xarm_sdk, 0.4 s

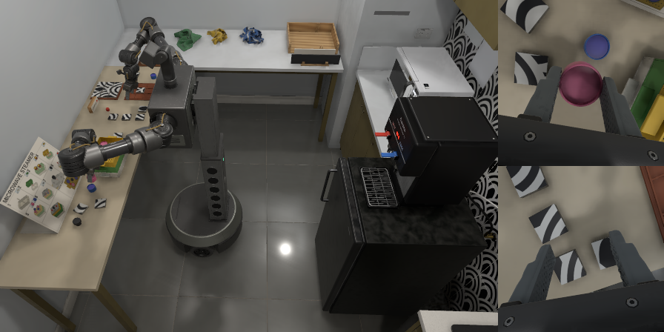R 439 -385 148, 31 -5 -95, -19 -98 0, 58. L 480 289 141, 30 4 -95, 11 -99 0, 41. Base. Camera -354 1400 1522, 1 -65 -76, -100 -2 0
right.set_servo_cartesian([439.4, -384.7, 147.6, -179.7, -18.2, -11.0])
right.set_gripper_position(445)
left.set_servo_cartesian([479.8, 288.7, 141.2, -179.8, -17.3, 6.5])
left.set_gripper_position(316)
base.move(0.0, 0.0, 0.0)

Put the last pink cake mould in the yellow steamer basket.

right.set_servo_cartesian([425.7, -488.9, 142.1, -179.8, -15.3, -14.2])
left.set_servo_cartesian([458.9, 200.7, 181.4, -180.0, -17.1, 10.2])
left.set_gripper_position(288)
base.move(-0.1, 0.0, 0.0)
